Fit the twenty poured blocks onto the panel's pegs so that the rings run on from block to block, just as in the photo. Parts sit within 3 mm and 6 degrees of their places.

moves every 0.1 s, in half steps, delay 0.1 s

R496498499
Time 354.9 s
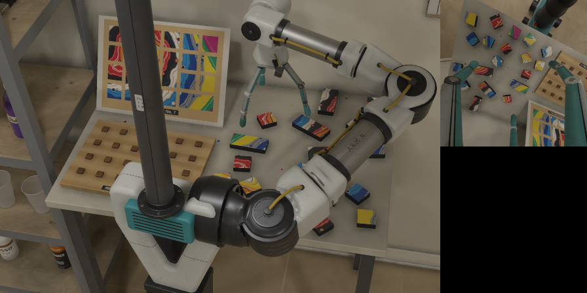C544 R519777562500600500406500534175t500404700i583548700m417548700e583718498

B500500504
B499499514
B499499527
B499498541
B498498553
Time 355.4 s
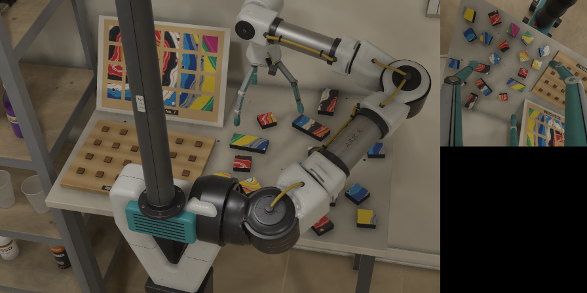C544 R512777565500600500404500527175t500404700i583548700m417548700e580718506

B497497563
B497497570
B498497576
B498497578
B497497577
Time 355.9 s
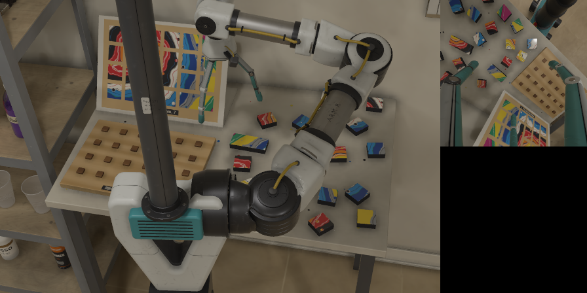C544 R482777573500600500400500502175t500404700i583548700m417548700e563718533

B497497574
R499496496 B498497569
B498497560
B498498549
B498499537
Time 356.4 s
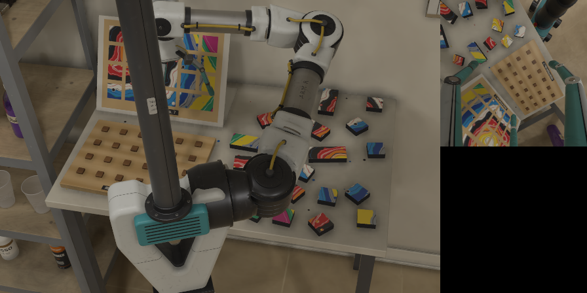C544 R455777573500600500402500480175t500404700i583548700m417548700e545718550

B499499523
hold
hold
hold
hold
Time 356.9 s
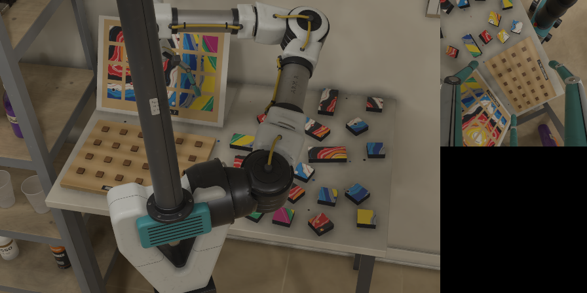C544 R449777572500600500403500475175t500404700i583548700m417548700e538718556

hold
R489498513509500497500
R481500532521500494500
R468504559537498489500
R457506581549498485500
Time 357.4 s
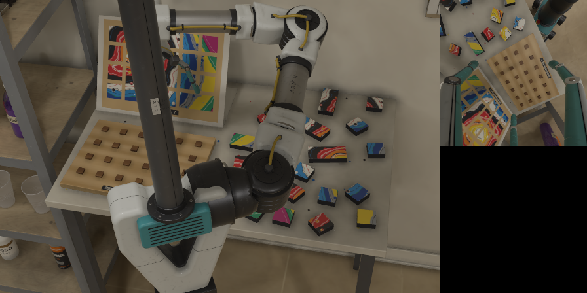C544 R448777575501600505403503475175t500404700i583548700m417548700e536718556

R450508595559496481500
R447508603563498481500e425490511
R447510605565496481500e424490509
R446510607565496481500
R448510607566496479500
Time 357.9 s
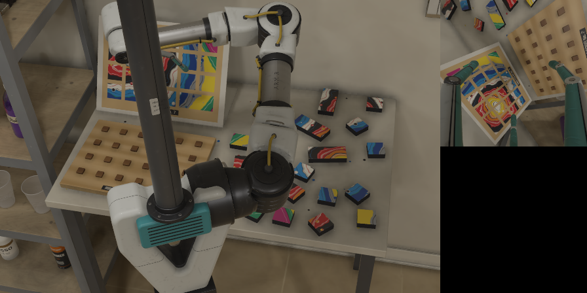C544 R439778599514588545406526479175t500404700i583548700m417548700e520716558

R449512605564498479500
R455510593556498483500
R464508572547498486500
R477504545
R488502523518498495500
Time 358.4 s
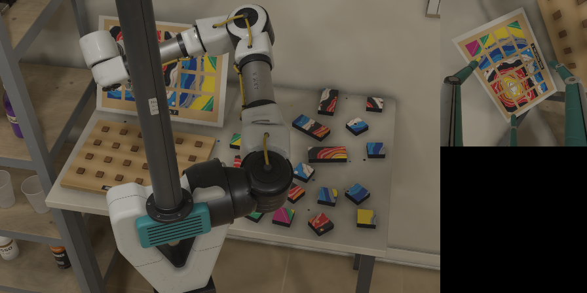C544 R432779617522568570410541489175t500404700i583548700m417548700e507718559

hold
R497498501
hold
hold
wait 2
R497496495
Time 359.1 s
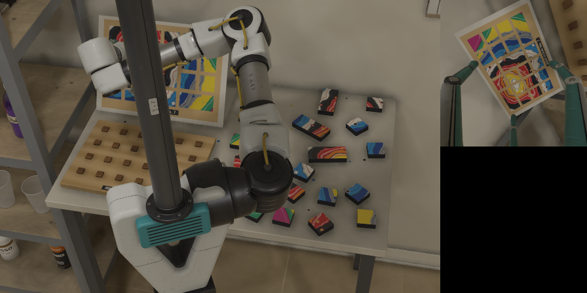C544 R431779619522563574410543490175t500404700i583548700m417548700e505719560

R496496494
hold
hold
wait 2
R519506487486500504500t500505500i496498500m504498500
R539518477474500508500t500510500i491495500m509495500
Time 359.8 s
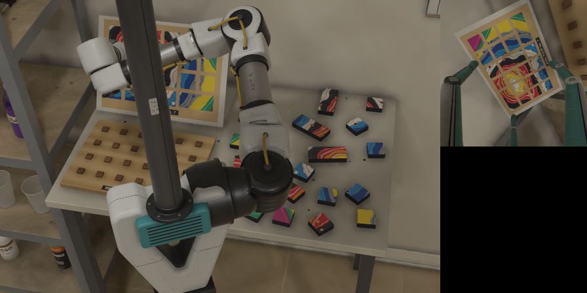C544 R431779619522563574410543490175t500404700i583548700m417548700e505719560

R569534462462500513500t500512500i490494500m510494500e594508501
R590546450458500513500t500511500i490494500m509494500
R606556440454500512500t500511500i490494500m510494500
R612560436454500512500t500511500i490495500m510495500
R614564434454500512500t500511500i490495500m510495500
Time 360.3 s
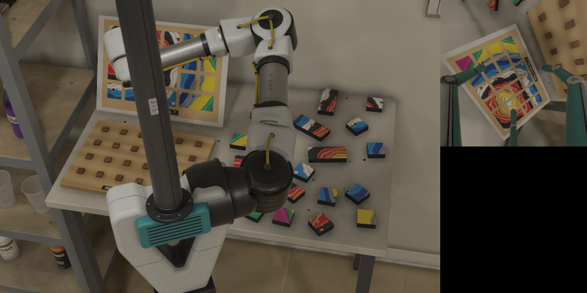C544 R445788610517581556407532481140t500423700i566538700m433538700e521720560

R614564434453500514500t500511500i490494500m510495500
R614564434453500514500t500511500i491494500m509494500
R616566435454500512500t500511500i490494500m510494500e630540456
R617566439454500512500t500511500i490494500m510494500e626536449
R619566444454500512500t500511500i490494500m510494500
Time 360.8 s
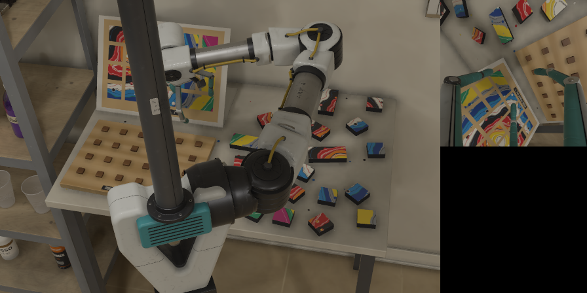C544 R467802596508595529405517473104t500442700i551529700m449529700e547728554

R624566454454500512500t500511500i490494500m510494500
R629566466456500513500t500512500i490494500m510494500
R634560489467500510500t500504499i494497499m505497499
R633554512t500517497i479488496m521488496
R625540543491498501500t500502500i498499500m502499500e557524454
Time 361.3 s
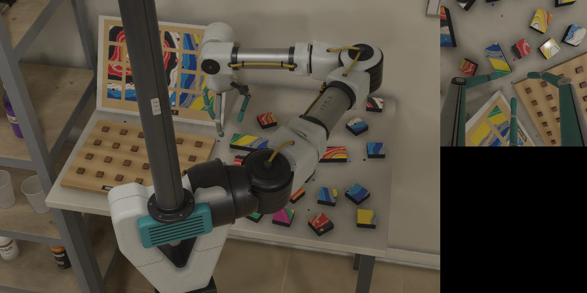C544 R491815588500600502404501470072t500457699i536521699m463521699e569736543

R613526573t500512499i487493498m514492498e532514473
R600514600t500494502i509505502m492505502e509506492
R590512611t500495501e494506506
R578518608
R564528593
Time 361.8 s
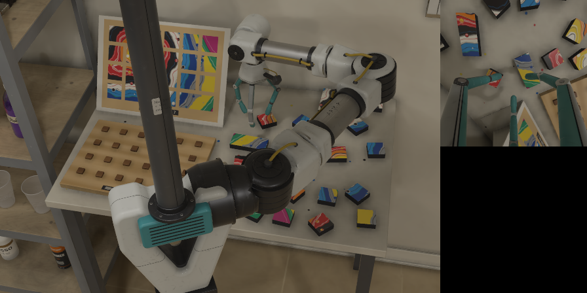C544 R513821606499600499405499470067t500460700i534520700m466520700e575739538

R543540562
R524546535
R510536514
hold
hold
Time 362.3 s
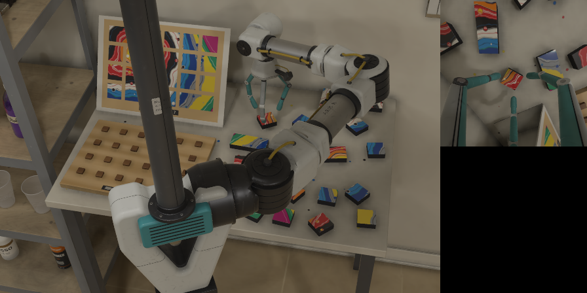C544 R519828614500600499405500470068t500460700i535520700m465520700e573742540

hold
hold
R499518502
R501536504
R501544504
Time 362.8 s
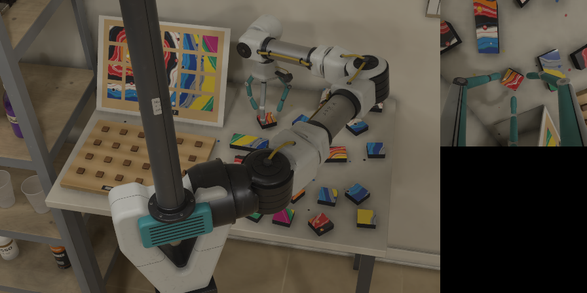C544 R519831615500600500405500470068t500460700i535520700m465520700e572743541

R499540502t500503500i497499500m503498500
R498524499t500509500i493496500m507496500
Rt500502500i498499500m502499500
Rt500506499i492495499m508495499
Rt500508498i490494498m510494498
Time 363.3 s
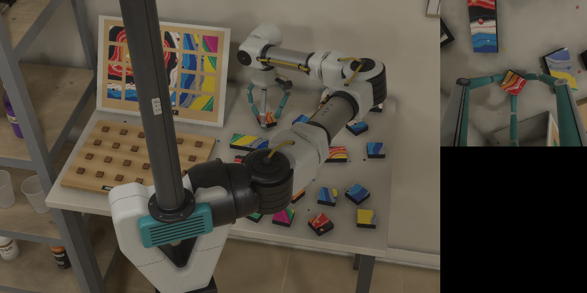C544 R519836615500600500405500470058t500465700i531518700m470518700e572745541

Ri490494498
Rt500506499i490496498m509496498
Rt500503500i490496498m510497498
R499492497
R499472497
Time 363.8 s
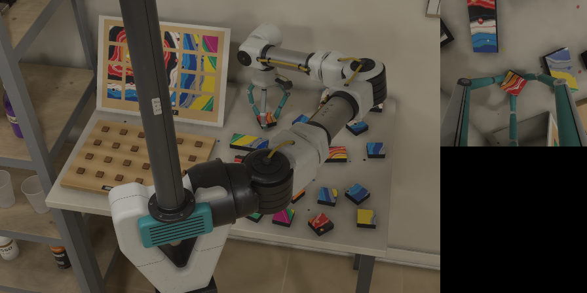C544 R519837615500600500405500470050t500470699i529515699m472515699e572745541

R497444497i490497498e503478497
R484418491e504466495
R466408481
R433420466m510498498
R402442453500502500500i489497498
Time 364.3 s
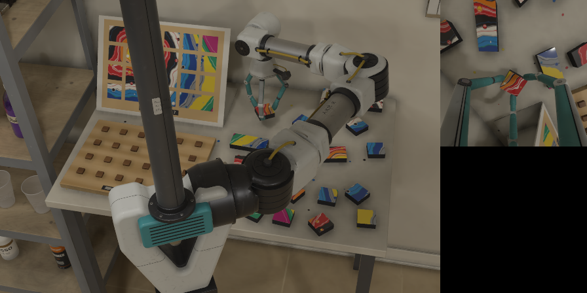C544 R517825614500600500405500470050t500470699i529515699m472515699e572741541

R373468450500508500500m511498498
R361482455500518500500t500503499e442490542
R361492463498540499500i490498498m510498498e435488544
R368496472500562500500
R381498478500580500500
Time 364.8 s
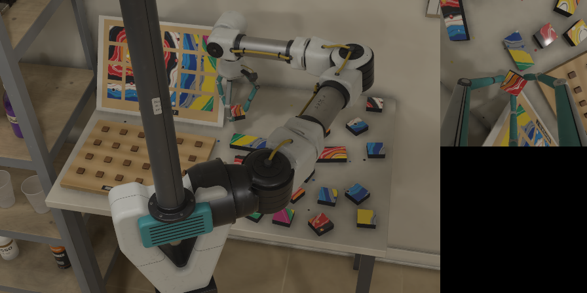C544 R493820607500600500402500481050t500471699i529516699m472515699e565738546

R394498482499590502500
R401498487499594502500m510498498
R405498488499596502500e435496531
R403496489499596502500t500502500e431492530
R404496492500596500500
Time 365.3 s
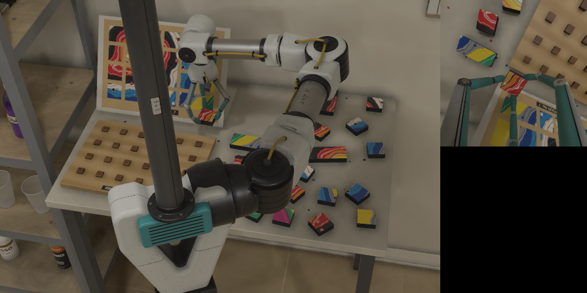C544 R471820604500600500411500545050t500471699i529516699m472516699e549737555

R404496492502596501500
R404498492502596501500
R403498494502596501500
R403498494501596503500i489498498e419496522
R403496494499596502500m510499498
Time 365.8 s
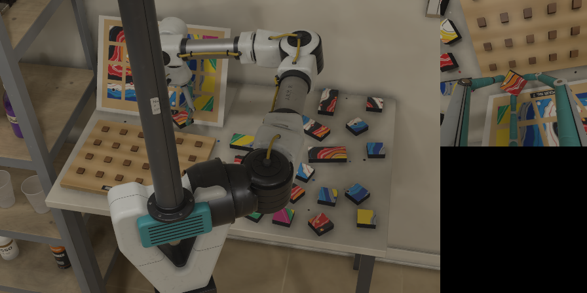C544 R455820603500600500450500586050t500471699i529516699m472516699e537736559

R403496494500596500500
R399498492500594500500t500501500m511499498
R393502492502592501500
R393510492502574501500e403506508
R399518492502556501500
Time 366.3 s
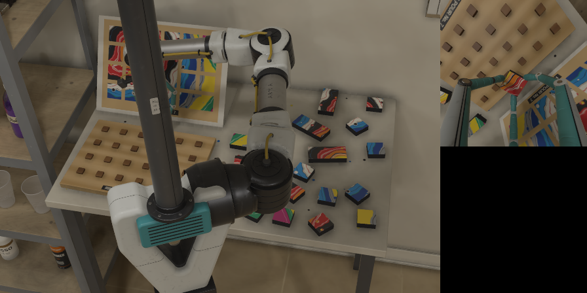C544 R434821602500600500515500599050t500471699i528516699m472516699e516736563

R427530493
R456536494
R482530496
hold
Ri489498498
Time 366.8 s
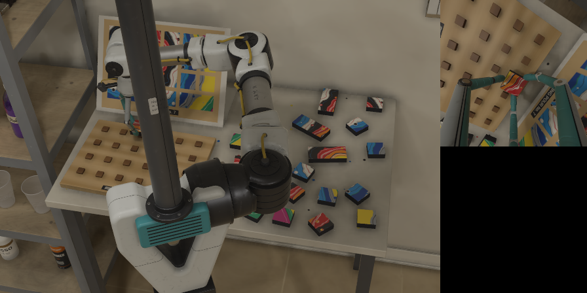C544 R424826602500600500528500596050t500471699i528516699m472516699e507739563

R499500497
R499500497500502500500
hold
hold
hold
R498508499
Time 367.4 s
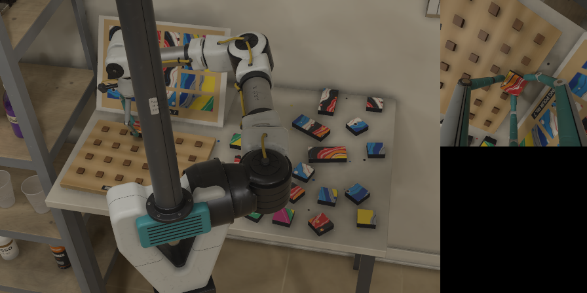C544 R424827602500600500529500596050t500471699i528516699m472516699e507739563

R499520502500498500500
R499524502
R500522500
R498516499
R499512497
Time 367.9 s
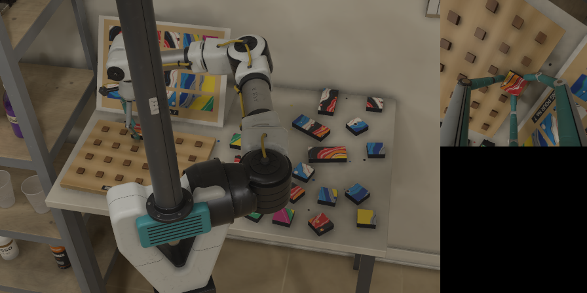C544 R424831602500600500528500596050t500471699i528516699m472516699e507741563

R499508497
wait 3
Ri492499499m508499499
Rt500501500i497500500m503500500
Rt500499500i501500500m499500500
Rt500498500i501501500m499501500
Rt500497500i501501500m499501500
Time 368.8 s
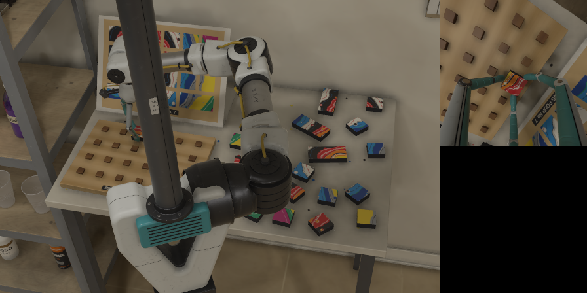C544 R424832602500600500528500596054t500469699i530517700m470517700e507742563

Ri501501500m499501500
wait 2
R499494497t500496500i502501500m498501500
R499476497t500492500i505503500m495503500
R501452496i504502500e504474499
R520436490e523462499
R542434482500502500500
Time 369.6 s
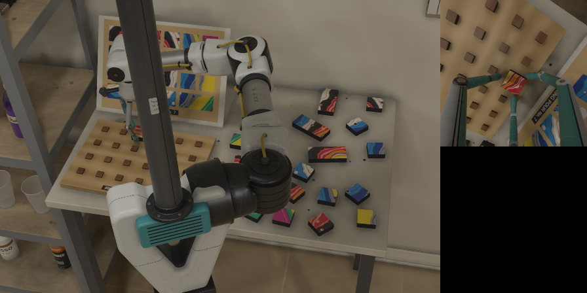C544 R425830602500600500528500596066t500461699i535520700m466520700e507741563

R578448469500504500500
R608464460500508500500
R629480452500510500500
R637488448498512499500e639486474
R640494445498516499500
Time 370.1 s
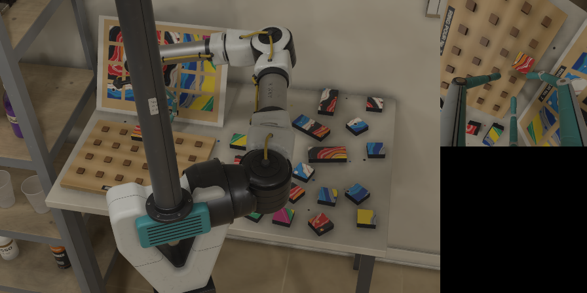C544 R439821597499600501531499595068t500460699i535520700m465520700e524735562

R640496445499518497500
R641498443499520497500
R643498444499520497500
R640498445498520499500
R640498445498520499500e633506422
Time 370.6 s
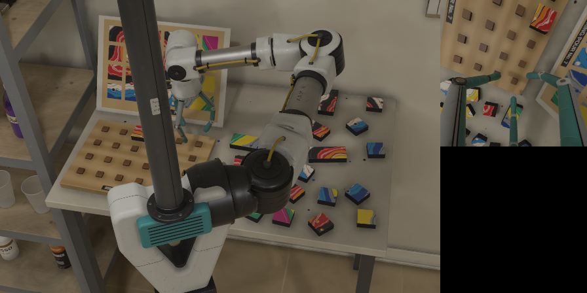C544 R466820587500600501542499591068t500460699i535520700m465520700e551734554

R640498445498520499500
R640498445500520500500
R641498443499520497500
R642498446499520497500
R640498445499518497500
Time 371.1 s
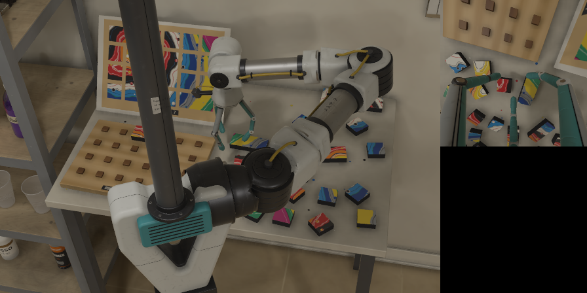C544 R494820577499600500553500584068t500460699i535520700m465520700e576736537

R640498445500518500500
R639498442500520500500
R639496440500520500500
R638498438499520497500
R637498435499520497500e560544349
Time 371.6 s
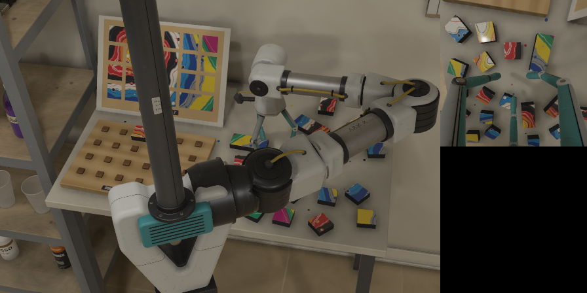C544 R524820566499600501565500576068t500460699i535520700m465520700e598743506

R636498433499520497500e549548345
R634498430499520497500e538556344
R632496425500518500500e527550340
R629498422498516499500e518546342
R626500417498514499500e507542342
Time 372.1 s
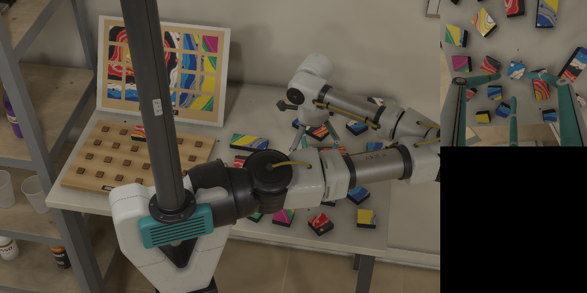C544 R548820555500600500573500568068t500460699i535520700m465520700e605751482

R624504417499512497500e496538351
R612516423e489532366
R593528434e486528384
R564542454
R534546473
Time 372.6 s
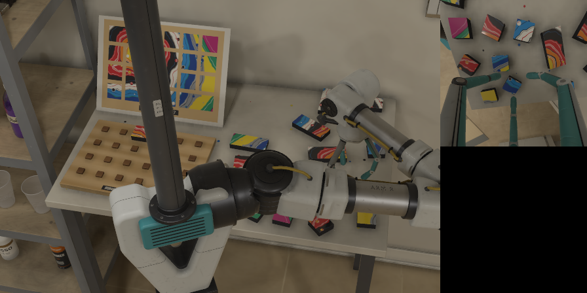C544 R571822540499600500578500562068t500460699i535520700m465520700e605758455

R514538488
hold
hold
R499500497500502500500
hold
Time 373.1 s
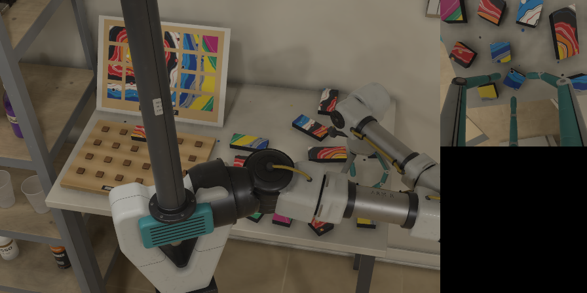C544 R576829537500600500578500562068t500460699i535520700m465520700e604759449

hold
R499518502500500500500
R503536503500498500500
R503546503e501500504
R501540503e500506500
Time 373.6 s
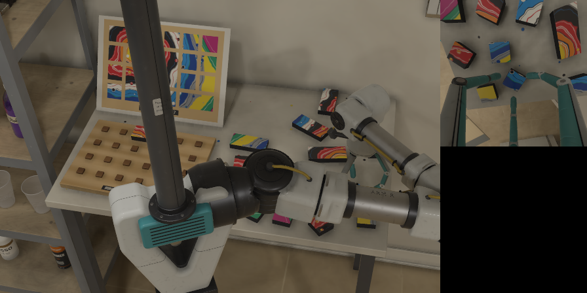C544 R576831537500600500579500562068t500460699i535520700m465520700e604758449

R497526501e500506500
hold
hold
Rt500502501i497499500m503499500
Rt500508501i492496500m507496500
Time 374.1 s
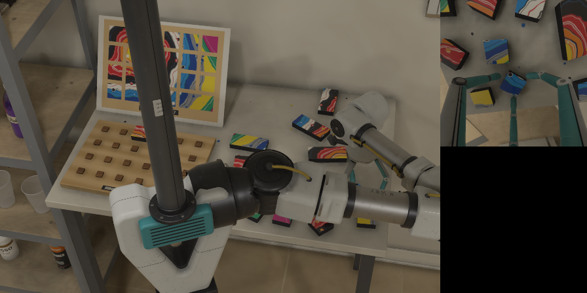C544 R576836537500600500578500562068t500460699i535520700m465520700e604759450

Rt500502500i498499500m501499500
Rt500506499i493496499m507496499
Rt500503500i498499500m502499500
Rt500505500i496497500m504498500
Rt500500501i499500500m501500500
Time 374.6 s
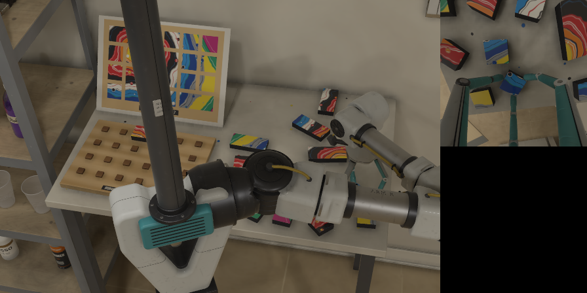C544 R576837537500600500578500562053t500468700i529516700m470517700e604759450

Rt500504499i493497499m507496499
R499494497t500506498i490495498m510495498
R499474497
R496450499t500506499i489495498m511495498
R487426506t500503500m512496498e502500513
R472414514500498500500i488497497e505498531
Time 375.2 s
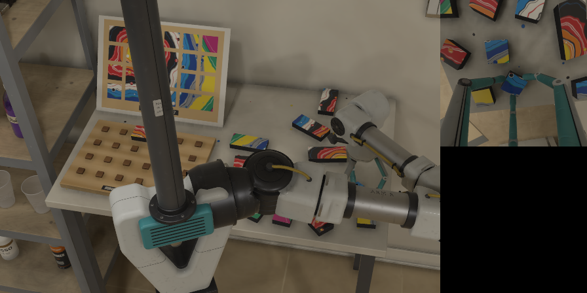C544 R576834537500600500578500562047t500473698i528514700m471514700e604759450

R443422532500496500500i488498498m511498498e510492560
R414440550500492500500i489499498m511499498e512482592
R390462561500488500500e509476619
R375478566500484500500
R366490563500482500500t500501500i488499498
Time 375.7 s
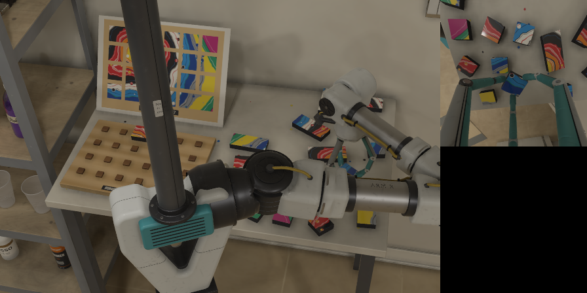C544 R563821545500600500575500566047t500474699i528514700m472514700e606755467

R363496558500480500500
R359498551500478500500i488499497m512499497
R359496546500476500500t500499500
R356496541502476501500
R355496539501476503500t500503499i490496498m510496498
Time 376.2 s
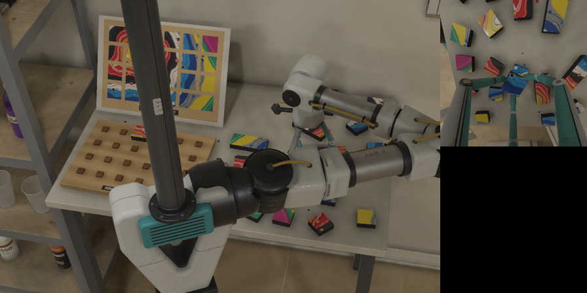C544 R537820557501600500565500576047t500473699i528514699m472515699e602746497

R353498536501478503500
R354498534499478502500
R354498534499478502500t500502500e420464634
R353498532500476500500e410464626
R353498532502476501500e404466618
